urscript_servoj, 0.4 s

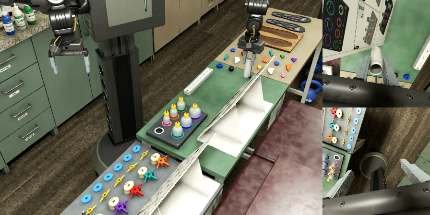R joints 141 53 -122 139 -76 27 -165, 364 -342 382, 0 0 -100, -42 -91 0, 110. L joints 101 69 -114 113 -76 -2 71, 415 473 190, 0 0 -100, -88 -47 0, 28. Torso joints 810. Base. Camera 1532 -535 1125, -69 33 -64, 45 89 -2
servoj([2.4561, 0.9331, -2.1245, 2.4188, -1.3270, 0.4677, -2.8762]) # right
rq_move(0) # right
servoj([1.7688, 1.2088, -1.9968, 1.9665, -1.3217, -0.0320, 1.2342]) # left
rq_move(190) # left
set_torso([0.810])
set_base([0.000, 0.000, 0.0000])

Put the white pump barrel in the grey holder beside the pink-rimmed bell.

servoj([2.4557, 0.9357, -2.1253, 2.4198, -1.3272, 0.4666, -2.8774]) # right
servoj([1.7679, 0.9407, -2.0268, 2.0532, -1.2515, -0.0326, 1.5742]) # left
rq_move(214) # left
set_base([0.000, 0.000, 0.0001])
